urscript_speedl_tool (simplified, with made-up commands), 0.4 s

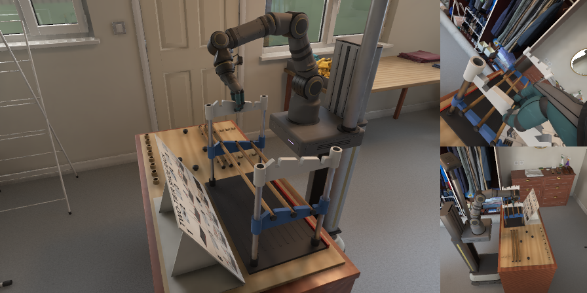R 48 377 884, 2 100 5, 40 3 -91, 10, tips 14 29 104, 18 53 105, 4 52 102. Base. Camera 704, -1 51 86, 100 2 0

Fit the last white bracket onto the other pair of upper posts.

speedl(in_tool([0.009, -0.013, -0.125, -0.01, 0.00, 0.11]), a=5)
rq_move(175)
set_thumb([-0.001, -0.024, 0.002])
set_index([0.001, 0.018, 0.001])
set_middle([0.001, 0.019, 0.004])
set_base([0.000, 0.000, 0.000])
